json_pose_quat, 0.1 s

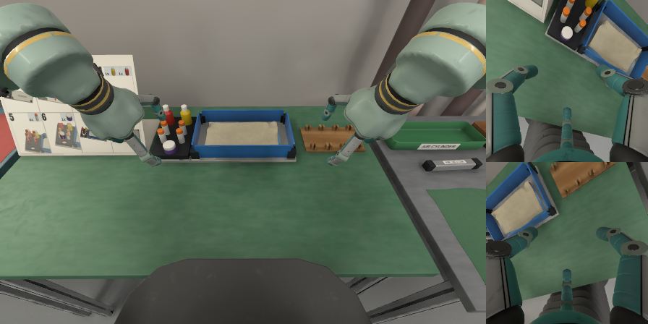R 457 -213 220, 42 6 -90, -77 -50 -40, 100, tips 0 -58 147, 50 29 147, -50 29 147. L 457 208 219, 42 -6 -90, 77 -50 40, 100, tips 0 58 147, 50 -29 147, -50 -29 146. Base. Head 0 48. Camera 103 0 537, 67 0 -75, 0 -100 0
{"right": {"position": [0.457, -0.213, 0.220], "rotation": [0.136, -0.849, 0.480, -0.173], "gripper": 0.100, "thumb": [0.000, -0.058, 0.147], "index": [0.050, 0.029, 0.147], "middle": [-0.050, 0.029, 0.147]}, "left": {"position": [0.457, 0.208, 0.219], "rotation": [0.136, 0.849, 0.482, 0.172], "gripper": 0.100, "thumb": [0.000, 0.058, 0.147], "index": [0.050, -0.029, 0.147], "middle": [-0.050, -0.029, 0.146]}, "base": [0.000, 0.000, 0.000], "head": [-0.001, 0.838]}

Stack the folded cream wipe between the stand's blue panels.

{"right": {"position": [0.445, -0.223, 0.220], "rotation": [0.135, -0.850, 0.480, -0.173]}, "left": {"position": [0.446, 0.218, 0.220], "rotation": [0.135, 0.849, 0.481, 0.171], "index": [0.051, -0.029, 0.147], "middle": [-0.051, -0.029, 0.147]}, "head": [0.000, 0.838]}
